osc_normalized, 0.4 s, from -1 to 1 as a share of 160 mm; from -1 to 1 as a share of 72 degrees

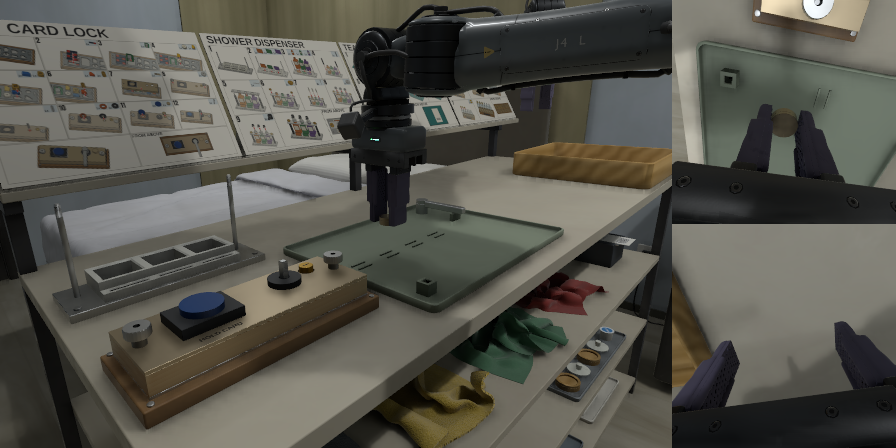R 428 -346 222, 0 0 -100, 0 100 0, 94. L 345 318 101, 0 -1 -100, 100 -1 0, 25. Base. Camera -42 778 271, 70 -65 -29, -69 -73 -3

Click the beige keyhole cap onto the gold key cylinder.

[0.000, 0.000, 0.000, 0.000, 0.000, 0.000, -1.00, 0.122, 0.555, -0.007, 0.000, 0.000, 0.000, 0.66, 0.000, 0.000, 0.000]
